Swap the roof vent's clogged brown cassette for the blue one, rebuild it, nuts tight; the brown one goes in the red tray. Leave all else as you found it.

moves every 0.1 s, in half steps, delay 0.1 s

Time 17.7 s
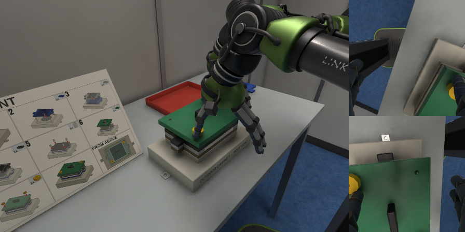C532 R536572390511599488569483430126t500426646i512574646m488574646e629524398 L529572344514598491415517550126t500577645i512426646m488426646e579519267

R520504566 L504502570
R488504557t500497499 L477502555t500503499
R459502530t500494498 L453502523t500507497
R445502500 L445502489t500509497
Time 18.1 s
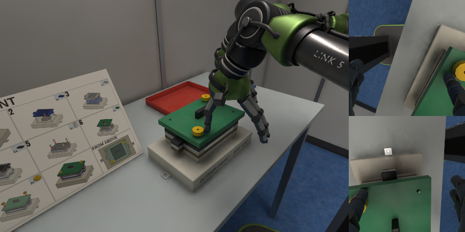C532 R540572399511599487568483429126t500428647i512574646m488574647e630523397 L531572355515598490416518552125t500568648i512426646m488426646e575522274

R448500469 L452500458t500509496
R458498447t500498499 L468500435t500507497
R485496438 L498498433
R514496445t500504502 L525496449t500497502
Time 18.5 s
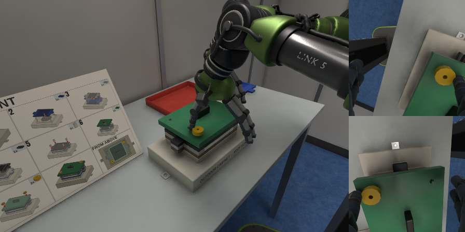C532 R531572396512599488567483428126t500420643i512574646m488574647e622525397 L523572350515598491417518553126t500581642i512426646m488426646e579521273

R545496470t500505502 L547496479t500495503
R559496500t500506502 L555496513t500494503
R556498531t500506502 L547498545t500494503
R546502555 L532498565t500494502
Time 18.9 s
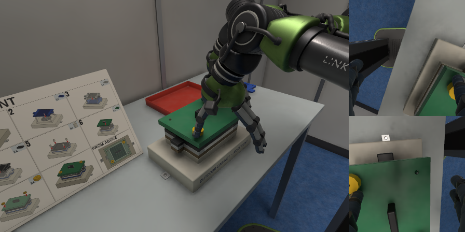C532 R536572390511599488569483430126t500427646i512574646m488574646e629524398 L529572344514598490415517550126t500578645i512426646m488426646e579519267

R521504563 L507502572
R490504557t500496499 L478504557
R459502530t500494498 L453502523t500507497
R445502500 L443502488t500507497
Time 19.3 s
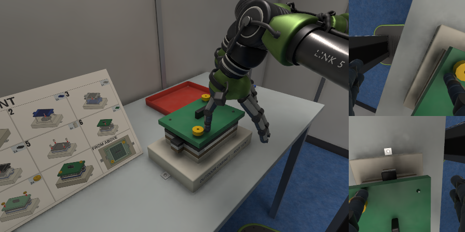C532 R540572399511599487568483429126t500428646i512574646m488574647e630523397 L531572355515598490416517552126t500570647i512426646m488426646e575522274

R448500469 L454500457t500507497
R458498447t500498500 L470500434t500505498
R485496438 L498498433
R516496444t500505502 L525496449t500496502
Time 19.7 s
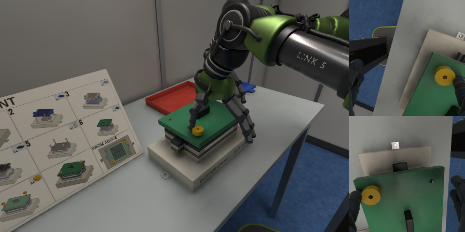C532 R531572396512599488567483428126t500420643i512574646m488574647e622525397 L523572350515598491417518553126t500581642i512426646m488426646e580521273

R546496472t500506502 L547496481t500495503
R559496500 L555496514
R556498531t500505502 L545498545t500497502
R546502555 L527500562
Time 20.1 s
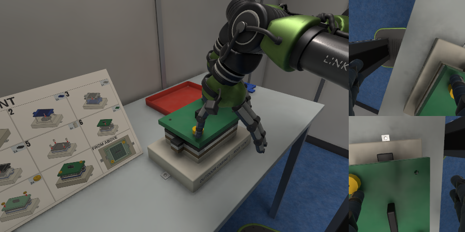C532 R537571390511599488569483430126t500427646i512574646m488574646e629524398 L530572345515598491416517551126t500573646i512426646m488426646e579519268

R517504564 L499502563
R485504553t500496499 L474502549t500505498
R458502526t500495498 L453502519t500506497
R447502497 L447502485t500505497
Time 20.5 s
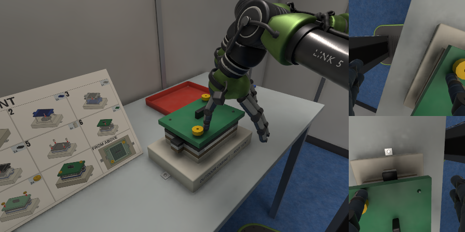C532 R540572400511599487568483429126t500428647i512574646m488574647e630523397 L531572355515598490417517552126t500573647i512426646m488426646e575522274

R448498469t500497499 L455500455t500503498
R460496446 L475500439
R487496439t500502501 L501498439
R517496446t500505502 L528496454t500496502
